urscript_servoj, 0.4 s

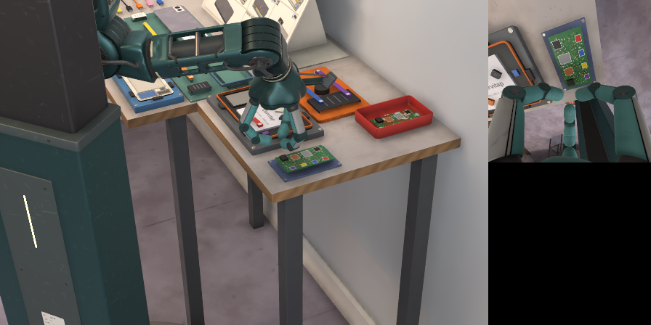R joints 74 -8 109 39 -90 107, 220 -236 48, 0 0 -100, -100 -5 0, 22, tips 0 -19 136, 16 9 136, -17 10 136. Torso joints 770. Base. Camera -898 -745 836, 74 38 -56, 44 -90 -4
servoj([1.2852, -0.1419, 1.9086, 0.6734, -1.5744, 1.8759])
rq_move(217)
set_thumb([0.000, -0.019, 0.136])
set_index([0.016, 0.009, 0.136])
set_middle([-0.017, 0.010, 0.136])
set_torso([0.770])
set_base([0.000, 0.000, 0.0000])

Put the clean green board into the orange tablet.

servoj([1.2817, -0.1177, 1.7535, 0.6769, -1.4678, 1.7963])
